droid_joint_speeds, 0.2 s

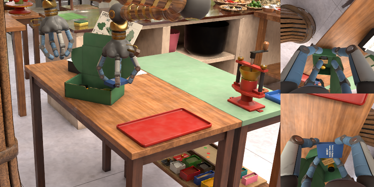R joints 30 80 -108 115 73 -78 -45, 536 -30 120, 0 -1 -100, -69 73 -1, 78, tips 0 -50 178, 50 -2 178, -2 48 178, -51 1 178. L joints 78 85 -110 134 74 -69 -49, 476 301 166, 6 -16 -98, 29 95 -14, 50, tips 0 35 179, 35 0 179, 0 -35 179, -34 0 179. Torso joints 415. Base. Camera -630 -1225 724, 69 63 -37, 68 -73 4

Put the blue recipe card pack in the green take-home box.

[-0.55, 0.00, 0.09, -0.26, 0.10, 0.00, -0.43, 0.68, 0.000, 0.000, 0.000, 0.000, 0.006, 0.000, 0.000, 0.000, 0.000, -0.005, -0.006, 0.000, 0.00, 0.00, 0.01, 0.01, 0.01, 0.00, 0.01, 0.74, 0.000, 0.000, 0.000, 0.000, 0.000, 0.000, 0.000, 0.000, 0.000, 0.000, 0.000, 0.000, -0.003, 0.000, 0.000, 0.00]
